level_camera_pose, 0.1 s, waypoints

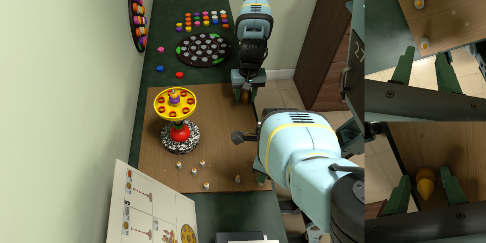R 174 689 672, 0 100 0, -100 0 3, 44. L 168 638 338, 0 100 1, 53 -1 85, 32. Base. Camera 1535, -6 77 64, 100 8 0
R543672418500600500400500503044 L542659335500600501553499585032 B500500500

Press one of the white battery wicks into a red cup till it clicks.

R543672418500600500400500502007 L542660334500600501553499585032
